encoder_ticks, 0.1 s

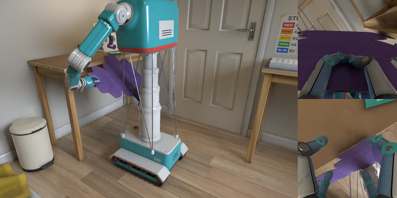R joints 107 36 -107 87 -68 63 55, 493 -104 925, 2 -1 -100, -99 -15 -2, 90, tips 0 -52 123, 52 0 123, 0 52 123, -51 0 123. L joints 13 48 -50 77 -33 63 -26, 310 199 709, -2 -99 -16, 99 1 -17, 0, tips 0 6 122, 6 0 122, 0 -7 122, -8 0 123. Torso joints 426. Base. Camera -737 1162 1133, 50 -78 -38, -84 -54 0
3265,2458,828,3039,1271,2770,2669,90,0,-52,123,52,0,123,0,52,123,-51,0,123,2196,2592,1477,2925,1670,2762,1757,0,0,6,122,6,0,122,0,-7,122,-8,0,123,426,0,0,2048

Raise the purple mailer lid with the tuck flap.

3245,2429,858,2978,1270,2806,2495,90,0,-52,123,52,0,123,0,52,123,-52,0,123,2183,2644,1483,3014,1674,2714,1809,0,0,-21,100,-28,0,87,0,29,86,30,0,86,426,0,0,2048
